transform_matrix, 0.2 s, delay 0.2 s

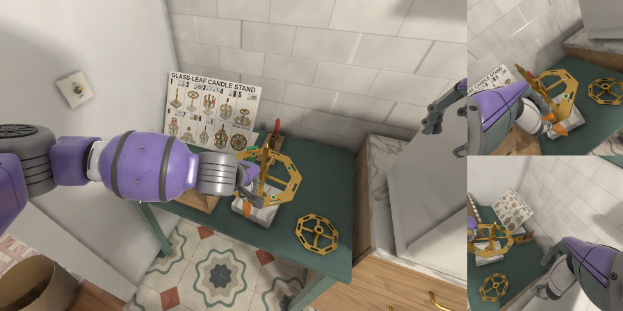R 439 -300 1172, -1 0 -100, 97 25 -1, 41, tips 15 19 124, 24 75 125, 6 75 125, -10 40 66. L 449 21 927, 2 -4 -100, -95 33 -3, 7, tips 14 -35 124, 24 -56 126, 6 -58 125, -10 -43 56. Base. Camera 123 12 1400, 70 10 -71, 14 -99 0
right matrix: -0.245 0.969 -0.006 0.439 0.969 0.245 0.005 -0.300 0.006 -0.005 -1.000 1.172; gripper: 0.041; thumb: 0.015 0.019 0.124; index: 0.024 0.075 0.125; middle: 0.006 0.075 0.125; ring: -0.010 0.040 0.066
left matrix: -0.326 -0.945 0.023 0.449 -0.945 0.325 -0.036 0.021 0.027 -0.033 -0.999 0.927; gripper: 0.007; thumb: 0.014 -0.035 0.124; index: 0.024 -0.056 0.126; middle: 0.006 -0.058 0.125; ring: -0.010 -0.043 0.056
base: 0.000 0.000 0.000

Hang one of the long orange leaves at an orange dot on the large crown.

right matrix: -0.245 0.969 -0.007 0.439 0.969 0.245 0.005 -0.300 0.006 -0.005 -1.000 1.172; thumb: 0.015 0.018 0.124
left matrix: -0.326 -0.945 0.022 0.449 -0.945 0.325 -0.037 0.021 0.027 -0.033 -0.999 0.926; gripper: 0.009; thumb: 0.015 -0.034 0.124; index: 0.024 -0.057 0.126; middle: 0.006 -0.059 0.125
